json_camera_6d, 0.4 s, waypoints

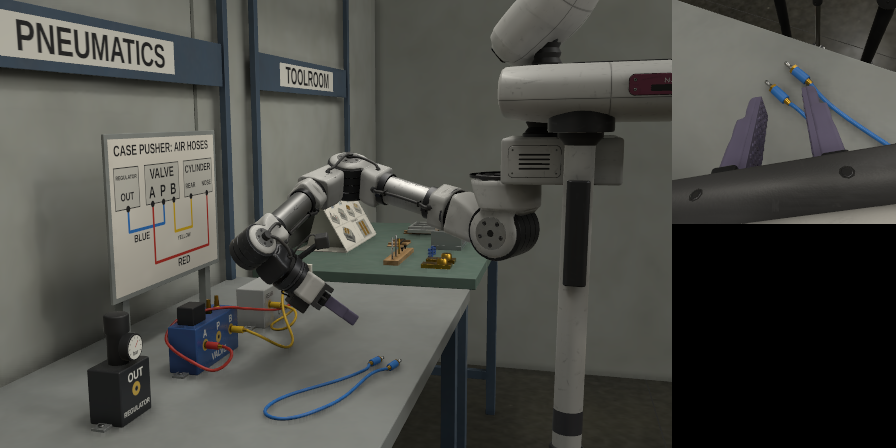R 20 169 1351, 74 58 34, 33 13 -94, 31. Base. Camera 468, -1 -99 -14
{"arm": {"position": [0.020, 0.169, 1.351], "rotation": [0.581, -0.808, 0.097, 0.332, 0.126, -0.935], "gripper": 0.031}, "base": [0.000, 0.000, 0.000]}

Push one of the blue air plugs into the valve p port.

{"arm": {"position": [0.038, 0.183, 1.345], "rotation": [0.431, -0.835, 0.344, 0.719, 0.088, -0.689], "gripper": 0.031}, "base": [0.000, 0.000, 0.000]}
